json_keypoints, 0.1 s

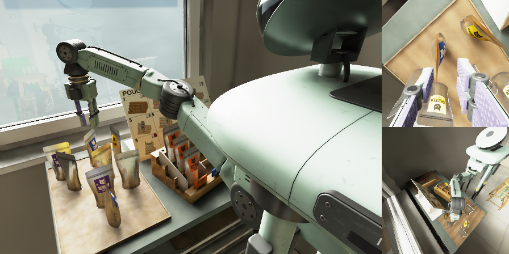R 816 253 201, -2 0 -100, -65 -76 1, 31. Base. Camera -16 352 585, 74 -48 -48, -54 -84 0
{"arm": {"points": [818.3, 252.5, 320.6, 832.8, 272.3, 200.4, 799.8, 233.6, 200.9]}, "base": [0.0, 0.0, 0.000]}

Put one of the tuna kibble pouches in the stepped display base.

{"arm": {"points": [827.1, 261.0, 309.0, 843.7, 281.1, 189.1, 811.1, 242.0, 188.9]}, "base": [0.0, -0.1, 0.000]}
